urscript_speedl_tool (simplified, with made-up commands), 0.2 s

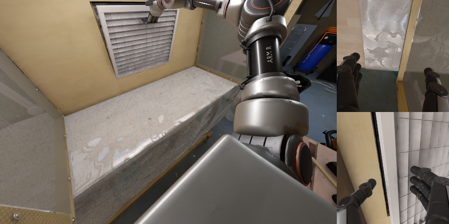R -123 21 820, -63 18 75, 12 98 -14, 70, tips 0 -44 145, 23 44 147, 0 43 146, -23 44 146. L -541 249 159, 0 100 0, 77 0 64, 126, tips 0 76 145, 23 -74 147, 0 -74 147, -23 -74 147. Camera 520, 0 70 72, 100 0 0

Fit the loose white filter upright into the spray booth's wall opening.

right: speedl(in_tool([-0.005, 0.012, -0.031, 0.63, 0.01, 0.00]), a=5)
right: rq_move(112)
right: set_thumb([0.000, 0.000, 0.000])
right: set_index([0.000, -0.005, 0.000])
right: set_middle([0.000, -0.006, 0.001])
right: set_ring([0.000, 0.000, 0.000])
left: speedl(in_tool([0.000, 0.000, 0.000, 0.00, 0.00, 0.00]), a=5)
left: rq_move(0)
left: set_thumb([0.000, 0.000, 0.000])
left: set_index([0.000, 0.000, 0.000])
left: set_middle([0.000, 0.000, 0.000])
left: set_ring([0.000, 0.000, 0.000])
